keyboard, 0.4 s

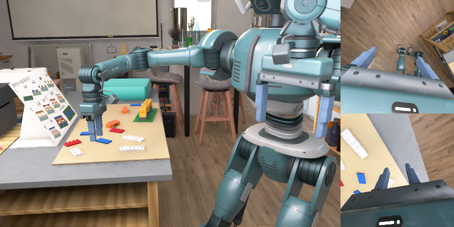R -260 373 999, 1 100 -1, -18 -1 -98, 44. L 218 185 548, -1 100 0, -64 -1 77, 110. Base. Camera 487, 0 29 96, 100 2 0

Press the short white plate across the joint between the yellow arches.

R> a42 f14 w33 e16
